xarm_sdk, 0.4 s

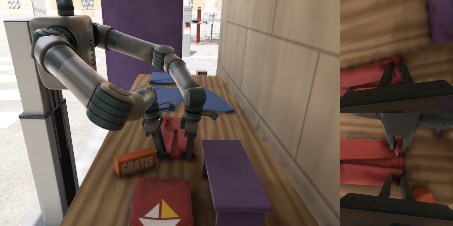R 467 -208 19, 23 6 -97, -11 -99 -8, 27. L 581 -210 16, -5 7 -100, -12 -99 -6, 26. Base. Camera 527 -1159 593, -3 92 -38, 100 3 1
right.set_servo_cartesian([467.2, -208.5, 18.8, -175.1, -12.5, -7.3])
right.set_gripper_position(182)
left.set_servo_cartesian([580.6, -210.2, 16.1, -176.4, 3.3, -6.5])
left.set_gripper_position(174)
base.move(0.0, 0.0, 0.0)

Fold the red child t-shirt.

right.set_servo_cartesian([467.4, -201.8, 17.6, -174.4, -12.5, -7.5])
right.set_gripper_position(104)
left.set_servo_cartesian([581.8, -204.3, 14.9, -176.2, 3.4, -6.5])
left.set_gripper_position(102)
base.move(0.0, 0.1, 0.0)
